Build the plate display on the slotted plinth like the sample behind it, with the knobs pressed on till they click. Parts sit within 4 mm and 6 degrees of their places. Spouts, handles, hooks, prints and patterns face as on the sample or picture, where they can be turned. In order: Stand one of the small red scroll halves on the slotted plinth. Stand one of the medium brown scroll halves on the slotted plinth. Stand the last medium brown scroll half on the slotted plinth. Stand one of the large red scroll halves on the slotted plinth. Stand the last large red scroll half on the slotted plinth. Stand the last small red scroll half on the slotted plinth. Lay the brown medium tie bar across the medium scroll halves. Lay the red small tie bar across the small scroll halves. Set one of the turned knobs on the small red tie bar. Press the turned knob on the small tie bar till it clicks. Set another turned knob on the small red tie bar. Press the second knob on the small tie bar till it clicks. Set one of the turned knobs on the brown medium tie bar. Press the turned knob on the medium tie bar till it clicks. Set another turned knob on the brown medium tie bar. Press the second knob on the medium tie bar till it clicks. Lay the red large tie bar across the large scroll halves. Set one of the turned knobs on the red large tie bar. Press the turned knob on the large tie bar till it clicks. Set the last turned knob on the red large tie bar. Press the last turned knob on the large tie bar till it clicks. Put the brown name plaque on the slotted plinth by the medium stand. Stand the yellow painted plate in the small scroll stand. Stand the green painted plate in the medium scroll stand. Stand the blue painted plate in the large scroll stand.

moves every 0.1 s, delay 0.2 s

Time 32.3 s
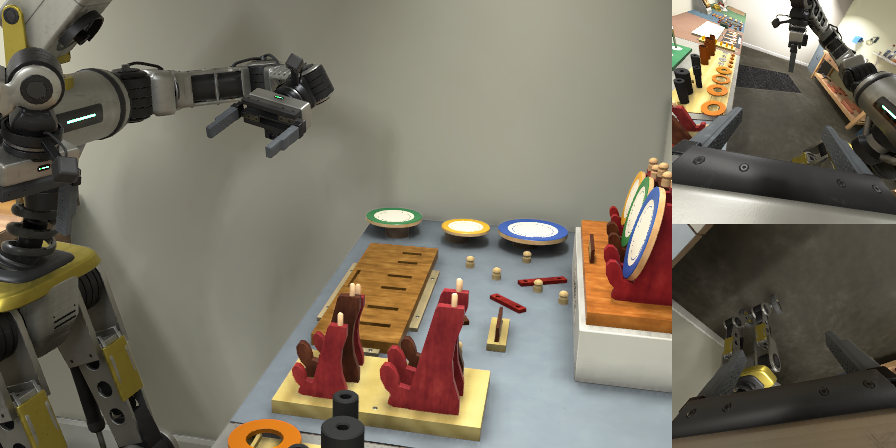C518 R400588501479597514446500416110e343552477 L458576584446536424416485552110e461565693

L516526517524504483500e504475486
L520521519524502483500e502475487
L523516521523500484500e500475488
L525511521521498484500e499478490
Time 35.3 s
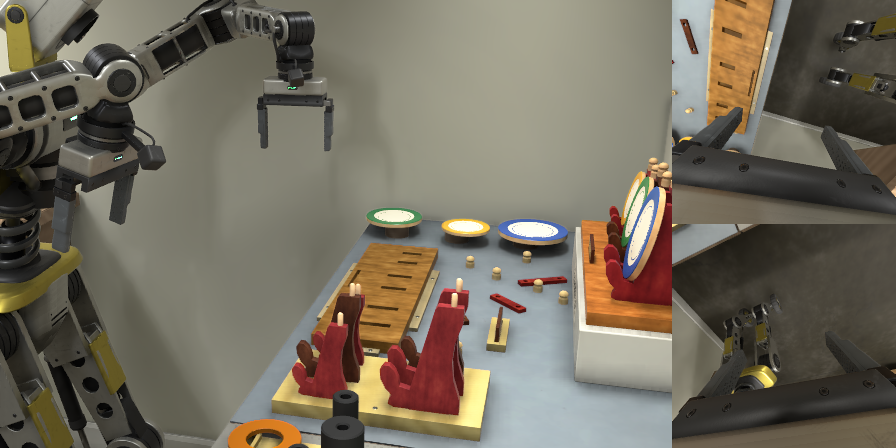C518 R420588513476597509467500406110e370552477 L478589641500600499401500514110e436534700

B489499580
B489499581
B489499582
B489499581
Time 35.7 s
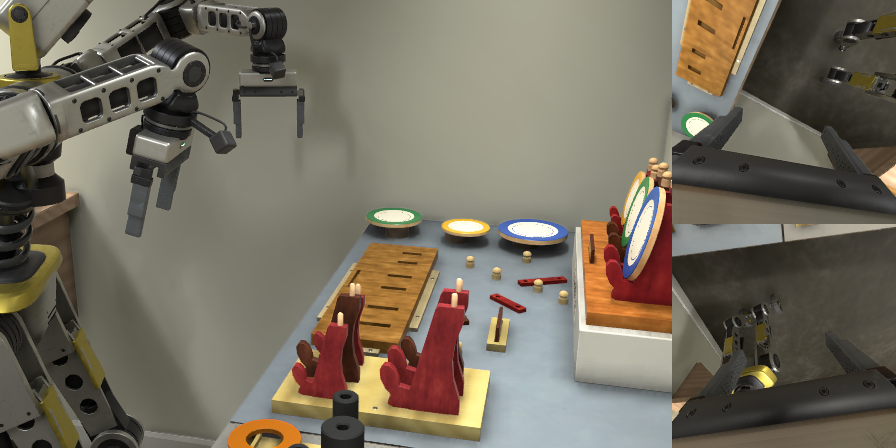C518 R435588529474597503490500401110e395552482 L462589667500600500400500491110e408534715

B489499579
R500500500 B490499576
B491500572
B491500566
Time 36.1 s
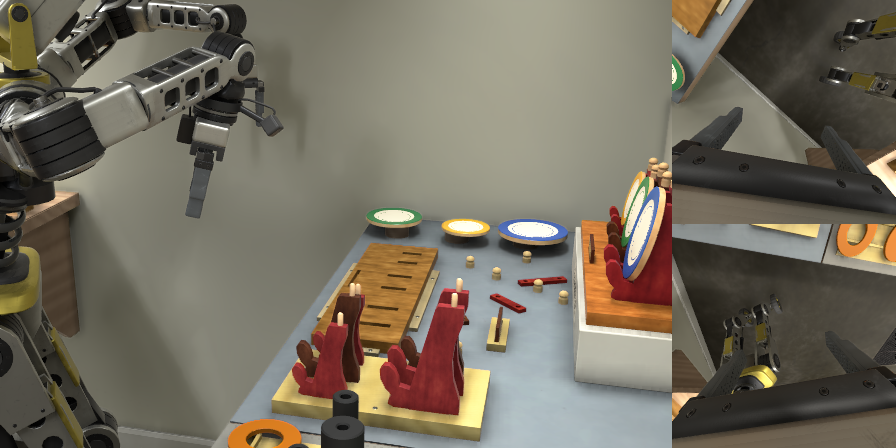C518 R447588549475597497514500401110e420552494 L440589690500600500406500467110e376534723

B492500560
B493499554
R500500499 L501500499 B494499546
B495500538
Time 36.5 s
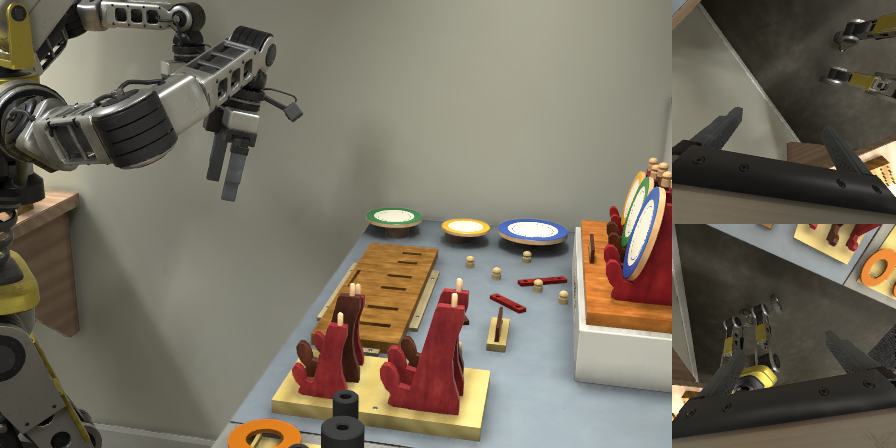C518 R453588568476597491534500406110e438552509 L417589704500600500414500449110e348534724

R500500499500500500500 B496500529
B497500520
L501500500 B499500511
R500500499 L502499499 B502500501
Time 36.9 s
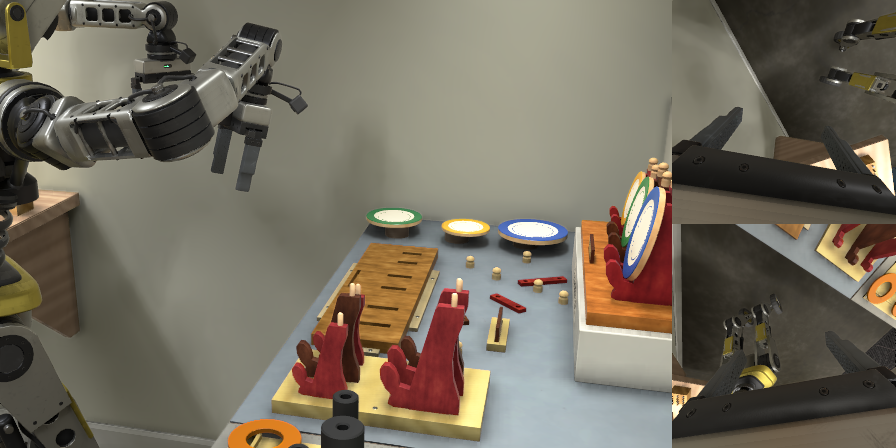C518 R455588579477597489545500411110e447552518 L403589710500600500421500439110e332534721

L501500500 B509500491
B518500480
B529499471
R502501500 L502501500 B538499462
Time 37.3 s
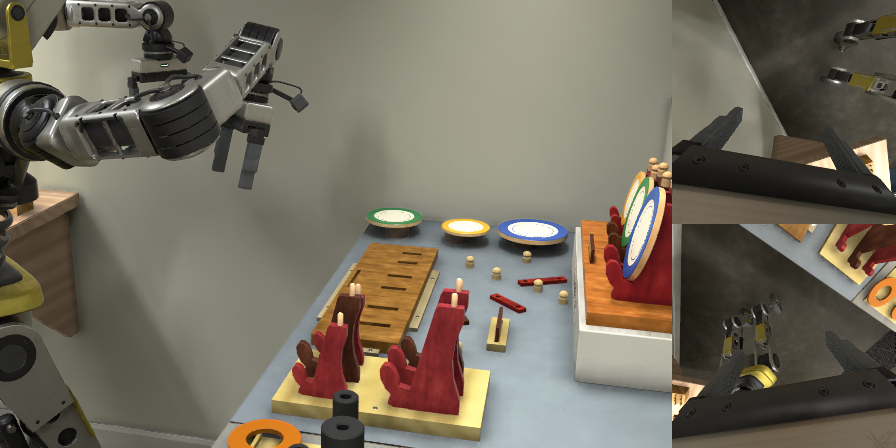C518 R456588580477597488546500411110e448552520 L403588711500600500422500438110e332534722

B546498454
L502500500 B552497446
B558497440
B563497436
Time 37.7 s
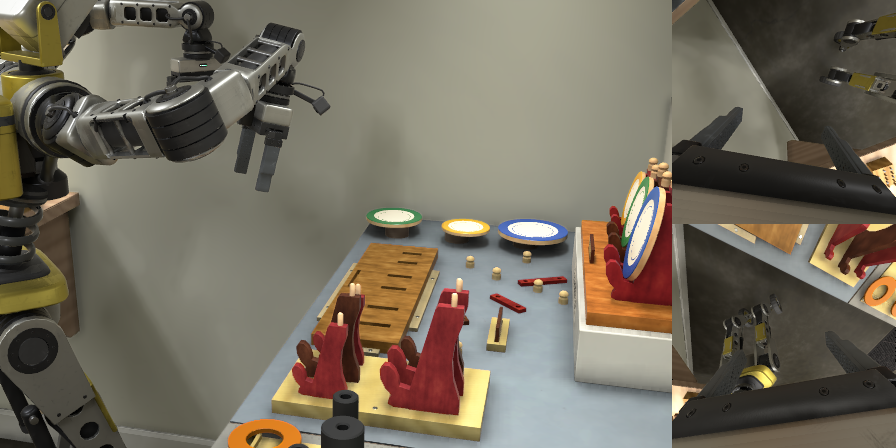C518 R465588577476597491536500407110e451553518 L427589713500600500415500447110e358534732

R500500500 B567496433
B568495430
B569495429
B567496431
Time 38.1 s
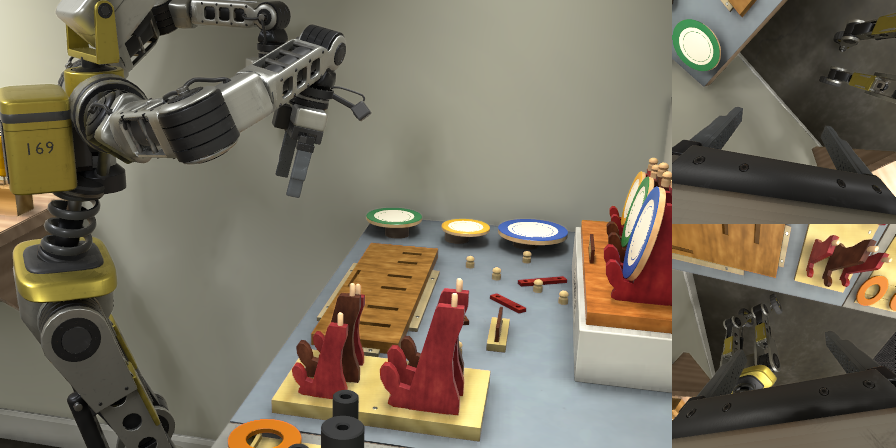C518 R481588570475597496517500401110e455553515 L470589711500600500407500464110e405534742

L500500499 B565496434
B561496438
B556497443
B549498449
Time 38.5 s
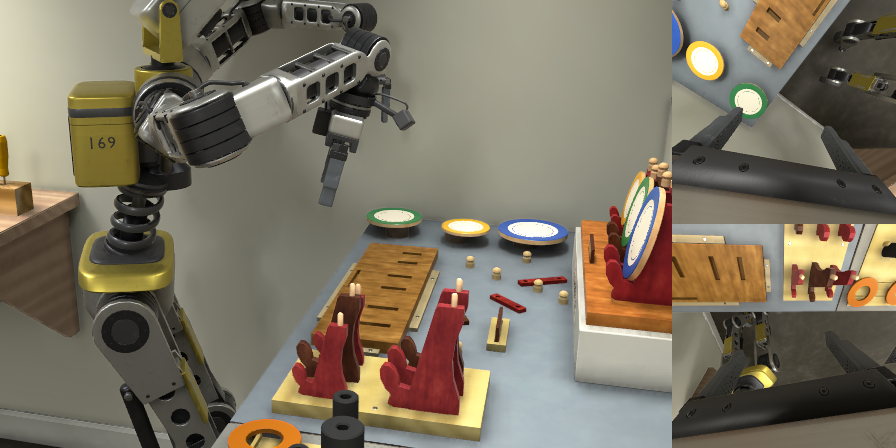C518 R496588559474597501496500400110e459553510 L514589699499600500401499484110e457534743

R499500500 B542498457
L499499501 B534498465
L499499501 B524499475
B514500485
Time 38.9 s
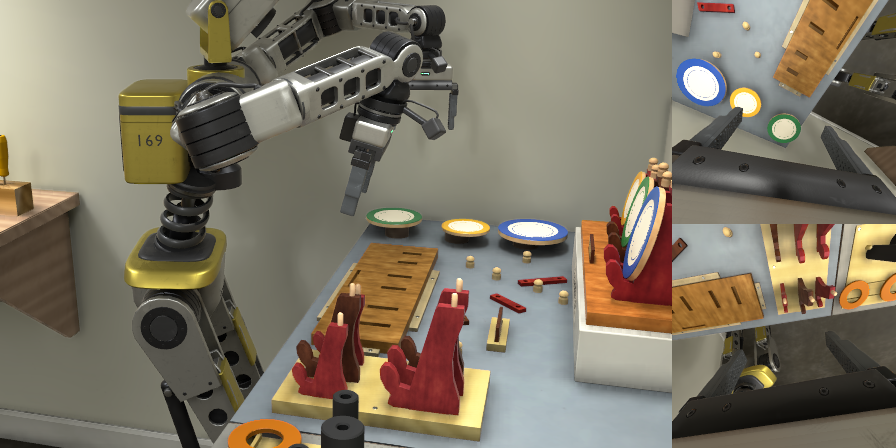C518 R505588549475597505481500402110e461553506 L546589684499600500400499500110e496534736

R499499502
L498500501
hold
hold
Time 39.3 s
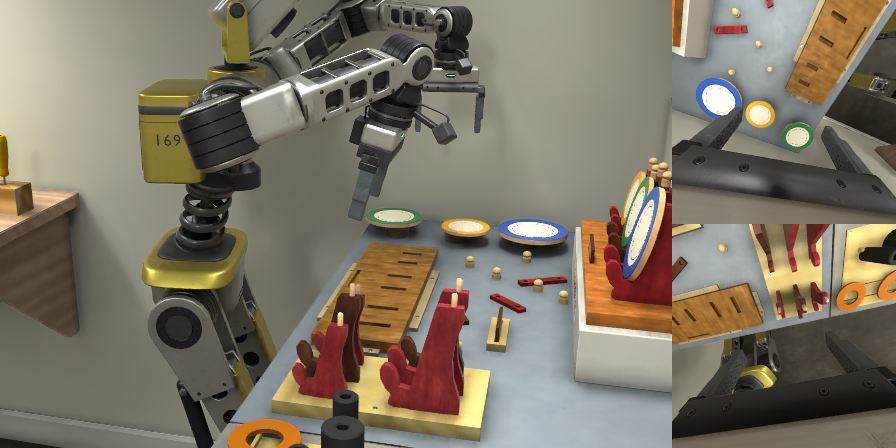C518 R508588545475597506476500403110e462553505 L555589678499600500400499505110e509534733

hold
R500511500500500500460 L505500506
R500523501500500500460 L511500513
R501536501500500500460 L518501522
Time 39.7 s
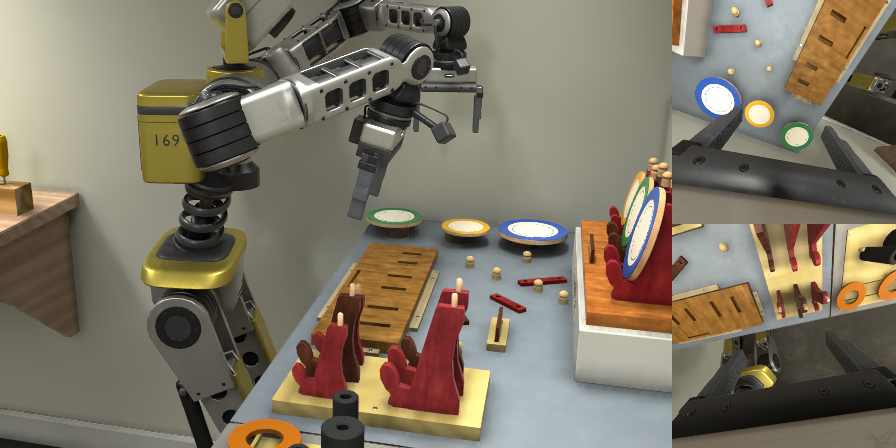C518 R508588545475597506476500403110e462552505 L554589678500600500400500505110e508534733

R502545501500500500460 L524501528
R502547502500500500477 L526501531
R501542502 L525500529
R499531501 L519500523
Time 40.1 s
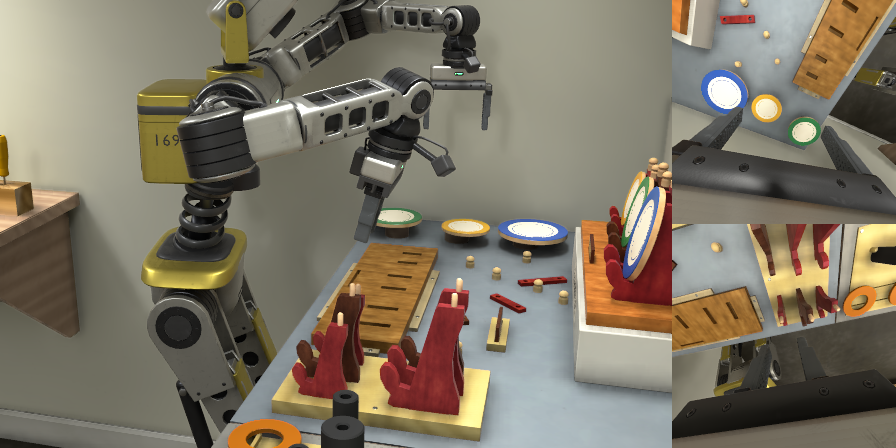C518 R508603546475597506476500403030e461557504 L562589687500600500400500505110e508536735

R498520501 L513500516
R498511500 L507500508
R499506500
R500503500
